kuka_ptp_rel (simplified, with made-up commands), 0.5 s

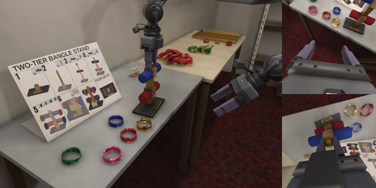R joints 91 3 -110 74 -71 6 43, 508 7 216, 0 0 -100, 87 49 0, 29. L joints -21 61 -4 113 -33 -8 -133, 431 321 162, 56 -45 -69, -64 -77 -1, 88. Torso joints 576. Base. Camera 960 745 532, -42 -77 -47, -88 48 1

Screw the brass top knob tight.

R: PTP_REL {A1 -0.19, A2 -0.13, A3 0.03, A4 -0.40, A5 -0.22, A6 -0.01, A7 59.18}
R: GRIP(0.0)
L: PTP_REL {A1 0.04, A2 -0.04, A3 -0.12, A4 -0.07, A5 0.07, A6 0.00, A7 -0.08}
